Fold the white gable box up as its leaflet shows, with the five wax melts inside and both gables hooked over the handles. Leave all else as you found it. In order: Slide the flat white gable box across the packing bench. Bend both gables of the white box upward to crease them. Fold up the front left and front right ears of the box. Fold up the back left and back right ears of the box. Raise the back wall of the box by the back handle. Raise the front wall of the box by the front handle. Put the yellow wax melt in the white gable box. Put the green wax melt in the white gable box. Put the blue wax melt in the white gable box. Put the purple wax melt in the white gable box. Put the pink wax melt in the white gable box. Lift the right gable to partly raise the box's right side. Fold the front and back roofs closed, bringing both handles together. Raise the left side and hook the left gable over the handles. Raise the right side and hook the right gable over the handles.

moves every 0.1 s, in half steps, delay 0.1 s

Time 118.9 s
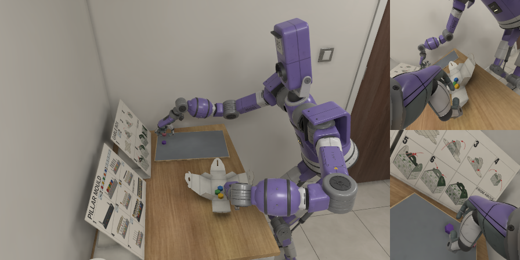C533 R449724580500600500400500494020t517523606i517572608m506543574r490540566e546688594 L535708438498599514510514402010t518471606i518435608m506457574r490460566e606654396

R492520504
hold
hold
R500502500
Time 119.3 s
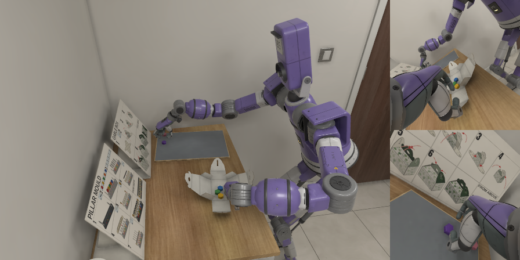C533 R448727580500600500400500494020t517523606i517572608m506543574r490540566e545687593 L535708438499599514510514402010t518471606i518435608m506457574r490460566e606654396

hold
R500504500
R500522500
R500542500
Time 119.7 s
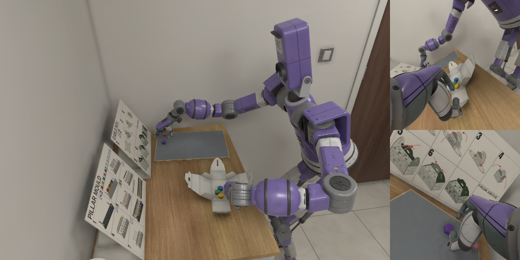C533 R448728580500600500400500494020t517523606i517572608m506543574r490540566e545687593 L535708438499599514510514402010t518471606i518435608m506457574r490460566e606654396

R500544500
R500532500
R500516500
hold
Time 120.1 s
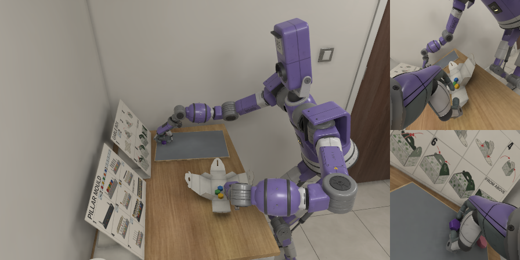C533 R448736580500600500400500494020t517523606i517572608m506543574r490540566e546689591 L535708438499599514510514402010t518471606i518435608m506457574r490460566e606654396

hold
Rt500503500i500497500
Rt500505500i500495500
hold
Ri500495500
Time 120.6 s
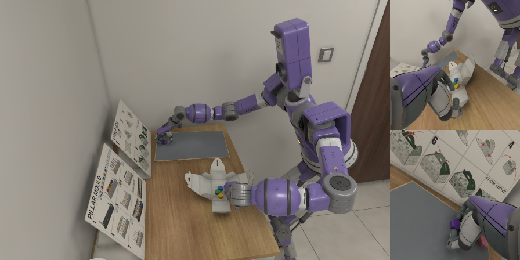C533 R448736580500600500400500494014t517527606i517567608m506543574r490540566e546689591 L535708438499599514510514402010t518471606i518435608m506457574r490460566e606654396

Ri500495500
Rt501501500i501495500
Rt500499499i500499499
Rt500502498i500498498m500500498r500500498
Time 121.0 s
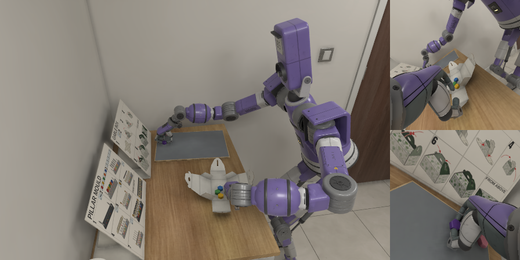C533 R448736580500600500400500494012t517527607i518564608m507543574r490540566e546689591 L535708438499599514510514402010t518471606i518435608m506457574r490460566e606654396

Rt500505498i501496497m500500497r500500497
Rm500500497
Rt500505499i501494498m500500497r500500497
Ri501493498m500500497r500500497
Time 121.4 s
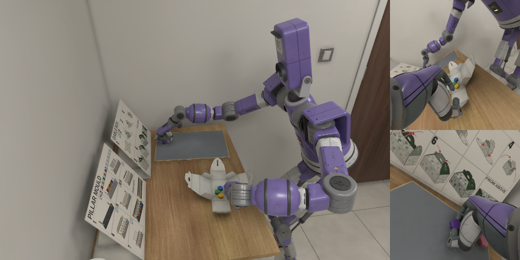C533 R448736580500600500400500494011t517528606i518565607m507544571r490540563e546689591 L535708438499599514510514402010t518471606i518435608m506457574r490460566e606654396

R500496500t500505498m500500497
R503478497m500500497r500500497
R505458494
R515454481m500500497r500501497
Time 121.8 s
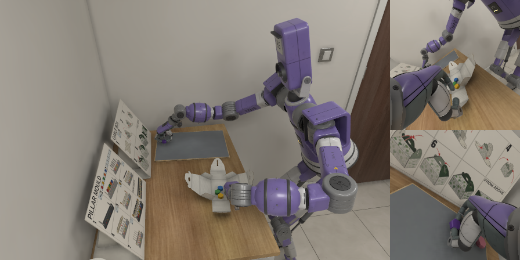C533 R448733580500600500400500494011t517529606i518564608m507544567r490540559e546689592 L535708438499599514510514402010t518471606i518435608m506457574r490460566e606654396

R529456464
R543466447m500500497
R553476435500502500500m500501498r500501499
R562484424
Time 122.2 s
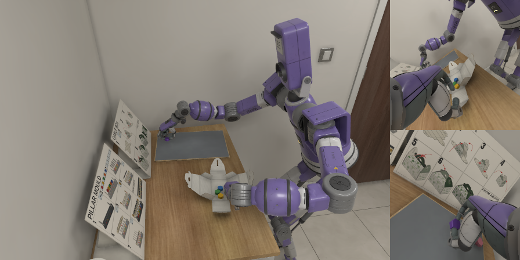C533 R455724571500600500400500495011t517529606i518565608m507544564r490541557e549692594 L535708438499599514510514402010t518471606i518435608m506457574r490460566e606654396

R566488419
R567490418m500501499r500501499
R567490418500502497500e514524483
R567488418
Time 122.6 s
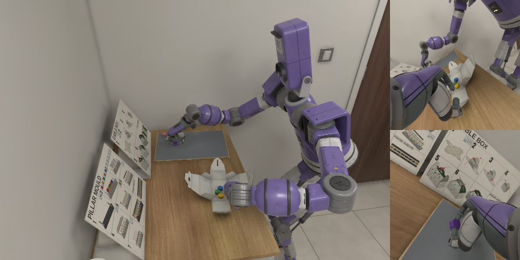C533 R469721554499600500400499496011t517529606i518565608m507545563r490542556e554699592 L535708438499599514510514402010t518471606i518435608m506457574r490460566e606654396

R567490418
R567490418
R567492418498502499500
R567494418
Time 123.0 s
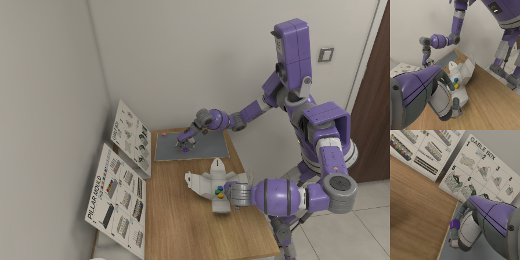C533 R484719536500600500400500497011t517529606i518565608m507545563r490543556e556704586 L535708438499599514510514402010t518471606i518435608m506457574r490460566e606654396

R566496419
R566498419
R567500418501502498500e498504458
R567500418e481488472
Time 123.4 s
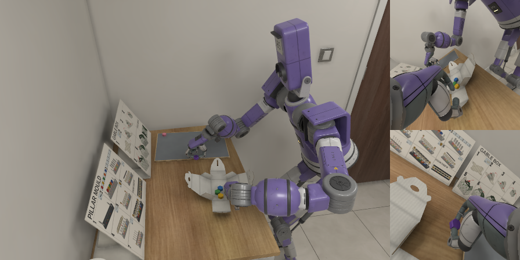C533 R498718519500600500400500498011t517529606i518565608m507545563r490543556e558708575 L535708438499599514510514402010t518471606i518435608m506457574r490460566e606654396

R567500418e471478476
R563506422498500499500e470474473
R561514428498502499500e481482466
R552524439e500500462
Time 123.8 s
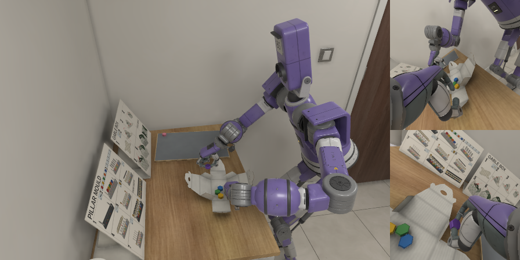C533 R513719502499600500400499499011t517529606i518565608m507545563r490543556e553704569 L535708438499599514510514402010t518471606i518435608m506457574r490460566e606654396

R544530448
R533534462
R520532475
R509522489
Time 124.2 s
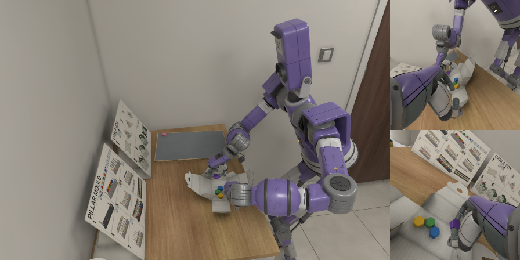C533 R521726492500600500400500500011t517529606i518565608m507545563r490543556e555706562 L536708438499599514510514402010t518471606i518435608m506457574r490460566e606654396

R503508497500500500500
hold
hold
R499526502
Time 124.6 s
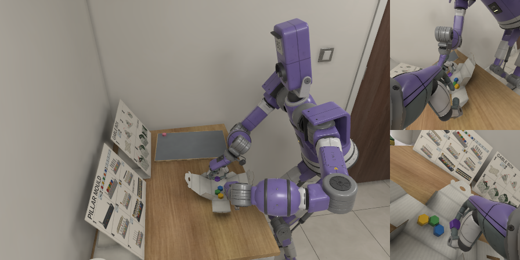C533 R522728491500600500400500500011t517529606i518565608m507545562r490543556e557707561 L535708438499599514510514402010t518471606i518435608m506457574r490460566e606654396

R499550502
R500550500
R500532500t500503499i501494498
R500520500t500501499i500498499
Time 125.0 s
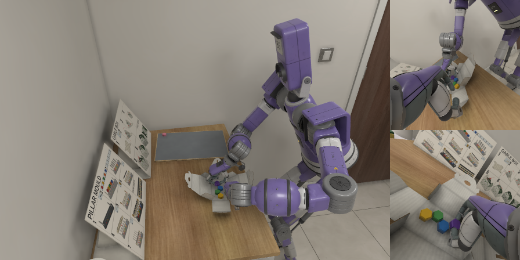C533 R522736491500600500400500500011t517529606i518565608m507545562r490543556e559709562 L535708438499599514510514402010t518471606i518435608m506457574r490460566e606654396

Rt500499500i500501500
Rt500498500
Rt500497500i500502500
Rt500497500i500502500
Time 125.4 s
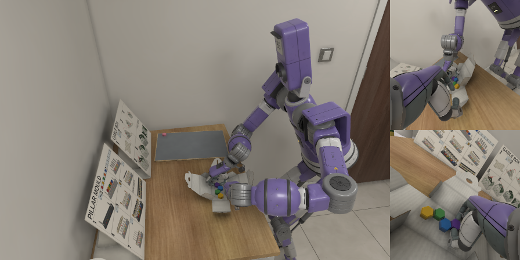C533 R522738491500600500400500500014t517527606i518566608m507545562r490543556e560710563 L535708438499599514510514402010t518471606i518435608m506457574r490460566e606654396

Ri500503500
Rm500499505r500498504
Rm500499506r500499505
Rm500500506r500499505
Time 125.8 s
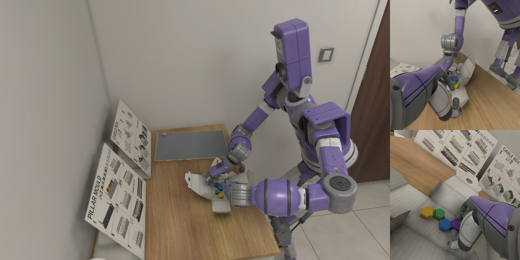C533 R522738491500600500400500500017t517525606i518569608m507545565r490541558e560710563 L535708438499599514510514402010t518471606i518435608m506457574r490460566e606654396

Rm500499505r500499505
hold
hold
Re508504496
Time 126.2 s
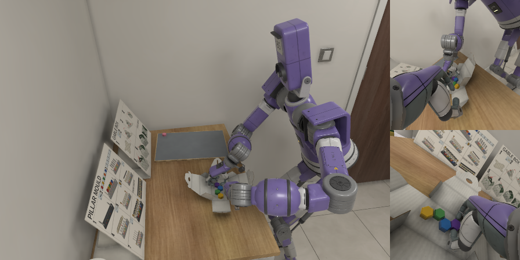C533 R522738491500600500400500500017t517525606i518569608m507543571r490540563e560710563 L535708438499599514510514402010t518471606i518435608m506457574r490460566e606654396

Re529520487
Re549532478
Rm500500501r500500501e557534471
Re561530467
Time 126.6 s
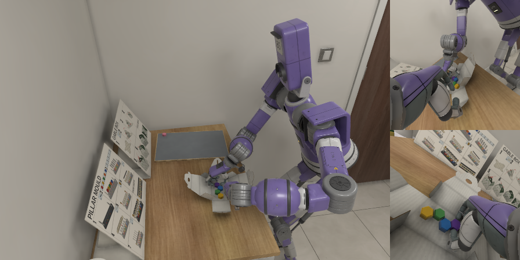C533 R522738491500600500400500499017t517525606i517569608m507543572r490540564e569715559 L535708438499599514510514402010t518471606i518435608m506457574r490460566e606654396

Rm500500502r500500502e547520474
Ri500500499
hold
Rm500500501
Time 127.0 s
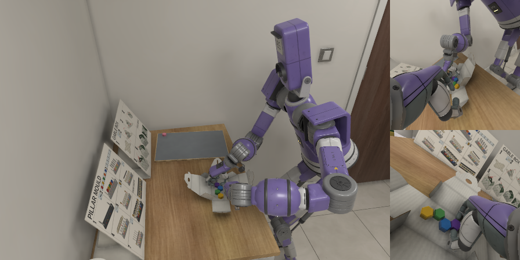C533 R522738491500600500400500500017t517525606i518569608m507543573r490540566e575718555 L535708438499599514510514402010t518471606i518435608m506457574r490460566e606654396

hold
R500498500t499499500i499501500
R497478503t499498500i499502500
R495448506e467482499
R489432517503502500500t500499500e451474504
R479432529e454474506
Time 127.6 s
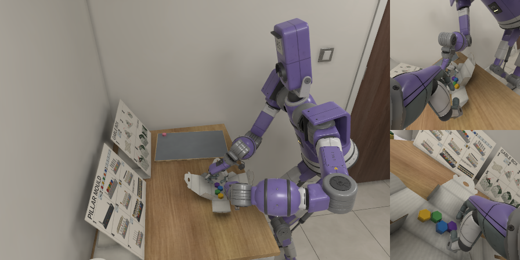C533 R521730492500600500400500500019t516523606i517571607m507543574r490540566e569715556 L536708438498599514510514402010t518471606i518435608m506457574r490460566e606654396

R468442546504500498500
R456456560506500499500
R448476574507500501500
R443490580507500501500
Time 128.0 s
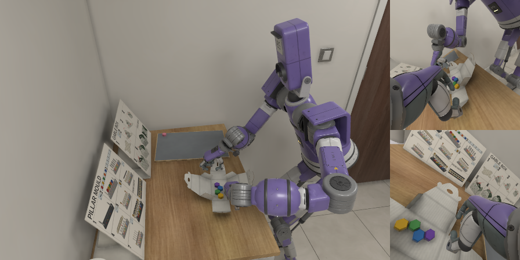C533 R515720501500600503400500500019t517523606i517571607m507543574r490540566e563712559 L535708438498599514510514402010t518471606i518435608m506457574r490460566e606654396

R441498586506500499500e472480573
R442500587506500499500e470474581
R441498586504500501500e482478570
R441500586504500501500e490482559
